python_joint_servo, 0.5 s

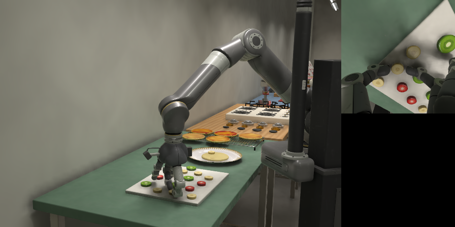R joints -77 39 26 94 -38 61 95, 1 584 19, 1 0 -100, 100 1 1, 37, tips 0 -31 158, 30 125 157, 0 29 160, -30 125 157. Torso joints 666. Base. Camera -1219 970 510, 94 -29 -17, -29 -96 1
arm.servo_j([-1.342, 0.684, 0.462, 1.637, -0.667, 1.068, 1.653])
arm.gripper.move(0.037)
arm.move_thumb(0.000, -0.031, 0.158)
arm.move_index(0.030, 0.125, 0.157)
arm.move_middle(0.000, 0.029, 0.160)
arm.move_ring(-0.030, 0.125, 0.157)
torso.move(0.666)
base.move(0.000, 0.000, 0.000)

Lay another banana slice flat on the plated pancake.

arm.servo_j([-1.343, 0.683, 0.461, 1.637, -0.667, 1.067, 1.654])
arm.gripper.move(0.028)
arm.move_thumb(0.000, -0.026, 0.158)
arm.move_index(0.030, 0.123, 0.159)
arm.move_middle(0.000, 0.023, 0.160)
arm.move_ring(-0.030, 0.123, 0.158)
